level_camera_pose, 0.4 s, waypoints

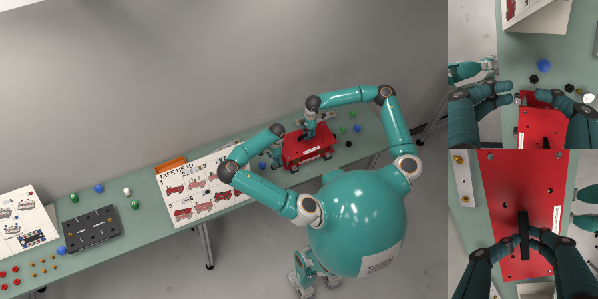R 341 1632 1156, 0 100 -1, 38 0 -92, 9, tips 0 -12 143, 12 14 146, -12 14 146. L 166 1623 1004, -1 100 1, -39 -1 92, 30, tips 0 25 129, 12 -22 130, -12 -22 131. Base. Camera 2639, -3 83 55, 100 4 0
R585908539500600499538500408009t500500500i500500500m500500500 L542906501499600501461499592030t500500500i500500500m500500500 B500500500

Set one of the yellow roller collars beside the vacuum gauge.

R586899539499600500538500407000t500536473i500465480m500466480 L542906501499600501461499592028t500498500
